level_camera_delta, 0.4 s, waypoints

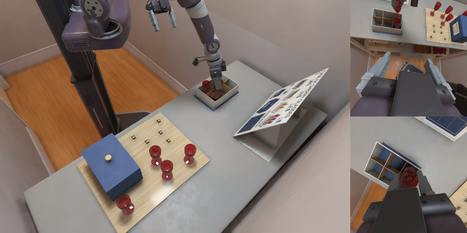R 221 694 749, 30 95 -4, -10 -1 -99, 47. L -41 544 997, 30 73 -61, -83 -11 -54, 94. Base. Camera 845, 1 79 61, 100 -1 0

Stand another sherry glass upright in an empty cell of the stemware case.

R500556500500500499495 L500500499500500500500 B500500500
